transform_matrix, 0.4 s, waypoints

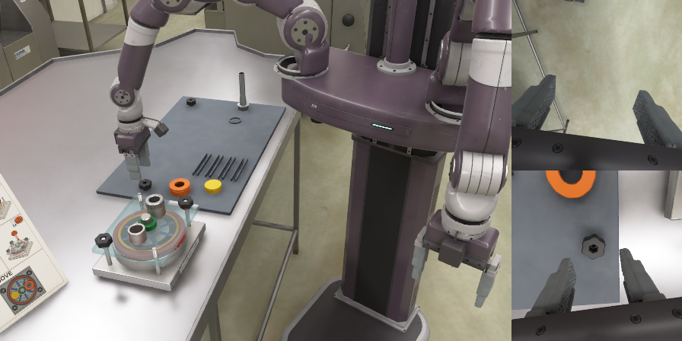R 342 -509 888, 0 1 -100, 90 44 1, 54. L 377 310 993, 0 0 -100, 0 100 0, 94. Base. Camera 1026 430 1630, -65 -52 -56, -61 79 -3
right matrix: -0.444 0.896 0.004 0.342 0.896 0.444 0.006 -0.509 0.004 0.006 -1.000 0.888; gripper: 0.054
left matrix: -1.000 0.000 -0.002 0.377 0.000 1.000 0.000 0.310 0.002 0.000 -1.000 0.993; gripper: 0.094
base: 0.000 0.000 0.000

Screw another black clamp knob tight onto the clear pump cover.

right matrix: -0.447 0.895 -0.001 0.342 0.895 0.447 0.001 -0.508 0.001 -0.001 -1.000 0.885
left matrix: -1.000 0.000 -0.001 0.377 0.000 1.000 0.000 0.311 0.001 0.000 -1.000 0.993
